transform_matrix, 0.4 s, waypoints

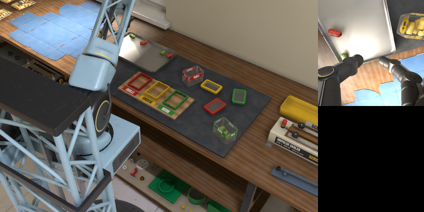R 782 407 124, -1 0 -100, -89 46 1, 31, tips 0 -28 176, 30 124 157, 0 26 178, -30 124 157. Base. Camera -445 -563 1119, 61 37 -70, 52 -86 0
matrix: -0.458 -0.889 -0.013 0.782 -0.889 0.458 0.000 0.407 0.006 0.011 -1.000 0.124; gripper: 0.031; thumb: 0.000 -0.028 0.176; index: 0.030 0.124 0.157; middle: 0.000 0.026 0.178; ring: -0.030 0.124 0.157
base: 0.000 0.000 0.000

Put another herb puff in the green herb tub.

matrix: -0.443 -0.896 0.009 0.862 -0.896 0.443 -0.007 0.407 0.002 -0.011 -1.000 0.102; thumb: 0.000 -0.029 0.176; index: 0.030 0.125 0.157
